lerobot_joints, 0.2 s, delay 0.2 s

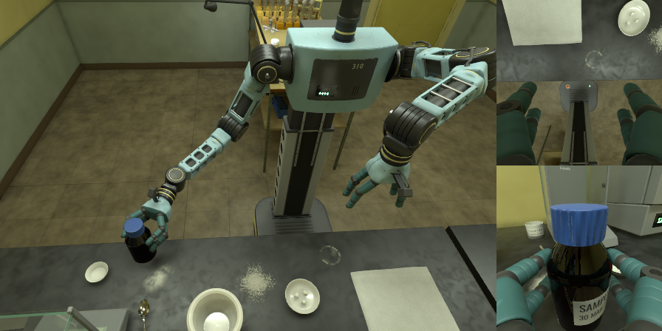R joints -9 18 39 85 93 -17 16, 492 -619 78, 92 -37 -9, -37 -93 0, 58, tips 19 -36 130, 19 38 131, -19 39 131, -19 -38 131. L joints 115 3 -108 64 -60 87 -35, 516 -17 263, 0 0 -100, -3 -100 0, 103, tips 19 61 133, 19 -59 134, -19 -59 134, -19 59 134. Torso joints 792. Camera 943 -362 826, -70 6 -72, 7 100 2
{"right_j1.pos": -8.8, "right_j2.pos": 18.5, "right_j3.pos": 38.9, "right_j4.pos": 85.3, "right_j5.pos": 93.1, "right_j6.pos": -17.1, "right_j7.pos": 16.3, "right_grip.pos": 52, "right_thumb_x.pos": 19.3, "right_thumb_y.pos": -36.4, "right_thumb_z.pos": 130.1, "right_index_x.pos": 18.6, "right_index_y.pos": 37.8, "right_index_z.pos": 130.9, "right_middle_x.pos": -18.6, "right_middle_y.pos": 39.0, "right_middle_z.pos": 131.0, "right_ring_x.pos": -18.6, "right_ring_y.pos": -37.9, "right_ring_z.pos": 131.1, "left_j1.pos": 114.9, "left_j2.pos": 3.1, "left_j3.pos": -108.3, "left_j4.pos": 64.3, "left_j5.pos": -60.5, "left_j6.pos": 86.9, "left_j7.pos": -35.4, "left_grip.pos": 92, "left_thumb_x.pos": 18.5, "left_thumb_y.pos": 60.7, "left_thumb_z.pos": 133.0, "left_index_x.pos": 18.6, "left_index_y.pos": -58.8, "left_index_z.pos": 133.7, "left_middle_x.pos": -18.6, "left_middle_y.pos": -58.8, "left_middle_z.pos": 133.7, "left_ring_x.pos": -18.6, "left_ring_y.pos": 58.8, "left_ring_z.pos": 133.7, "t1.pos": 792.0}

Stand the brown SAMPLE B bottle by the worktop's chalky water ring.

{"right_j1.pos": -15.7, "right_j2.pos": 19.8, "right_j3.pos": 33.3, "right_j4.pos": 95.6, "right_j5.pos": 87.0, "right_j6.pos": -14.8, "right_j7.pos": 27.6, "right_grip.pos": 35, "right_thumb_x.pos": 18.5, "right_thumb_y.pos": -3.8, "right_thumb_z.pos": 119.9, "right_index_x.pos": 18.6, "right_index_y.pos": -11.3, "right_index_z.pos": 110.1, "right_middle_x.pos": -18.6, "right_middle_y.pos": -13.0, "right_middle_z.pos": 109.0, "right_ring_x.pos": -18.6, "right_ring_y.pos": 11.1, "right_ring_z.pos": 110.1, "left_j1.pos": 114.3, "left_j2.pos": 4.4, "left_j3.pos": -107.0, "left_j4.pos": 65.7, "left_j5.pos": -62.0, "left_j6.pos": 86.9, "left_j7.pos": -47.4, "left_grip.pos": 78, "left_thumb_x.pos": 18.5, "left_thumb_y.pos": 58.5, "left_thumb_z.pos": 132.9, "left_index_x.pos": 18.6, "left_index_y.pos": -56.9, "left_index_z.pos": 133.2, "left_middle_x.pos": -18.6, "left_middle_y.pos": -56.9, "left_middle_z.pos": 133.2, "left_ring_x.pos": -18.6, "left_ring_y.pos": 56.9, "left_ring_z.pos": 133.2, "t1.pos": 791.2}
